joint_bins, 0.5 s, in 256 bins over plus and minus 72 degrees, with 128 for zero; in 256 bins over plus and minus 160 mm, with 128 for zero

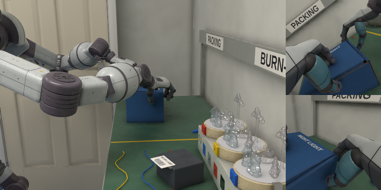R joints 97 30 -82 92 53 -34 55, 827 119 126, 3 50 -86, 90 37 25, 60, tips 22 18 154, 30 98 154, 6 98 154. L joints 61 57 -35 127 33 -73 47, 694 245 173, 24 -2 -97, -97 9 -24, 63, tips 21 -16 153, 30 -97 154, 6 -100 154. Torso joints 443. Base. Camera 699 -1382 538, 3 97 -25, 100 -4 -2

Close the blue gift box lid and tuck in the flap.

130 129 127 127 131 129 126 129 128 128 128 128 128 128 128 128 128 130 128 128 127 132 125 127 132 128 128 128 128 128 128 128 128 128 128 128 128 128
